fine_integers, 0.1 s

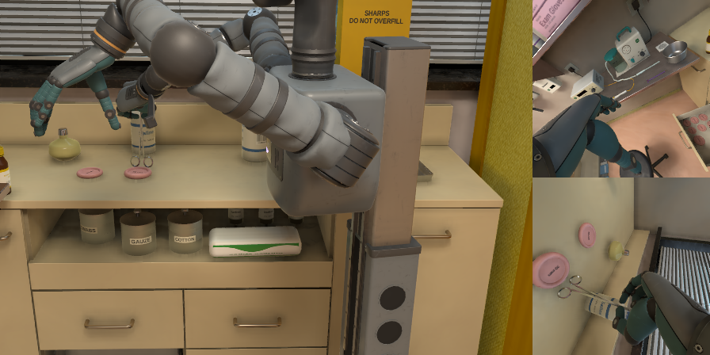R 325 -599 137, -30 -73 -61, 94 -34 -6, 0, tips 18 36 107, 19 56 107, 6 45 63, -10 43 56, -22 42 51. L 439 -46 277, 0 0 -100, -100 0 0, 96, tips 15 12 123, 21 -106 124, 4 -106 125, -13 -107 122, -28 -104 102. Camera 358 1012 569, -21 -91 -35, -98 21 2
32494,-59943,13701,20050,14451,-10288,0,1797,3564,10664,1898,5586,10724,633,4492,6299,-1008,4293,5575,-2183,4160,5114,43890,-4553,27686,-22215,22208,48,9600,1500,1195,12310,2112,-10563,12425,399,-10616,12531,-1257,-10692,12153,-2816,-10435,10224

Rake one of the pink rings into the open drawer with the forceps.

32846,-58552,13411,20132,14376,-10539,0,1868,4178,10382,1994,5032,10446,634,4467,6343,-1021,4323,5552,-2143,4158,5116,43892,-4542,27689,-22211,22210,22,9600,1500,1195,12310,2112,-10563,12425,399,-10616,12531,-1257,-10692,12153,-2816,-10435,10224
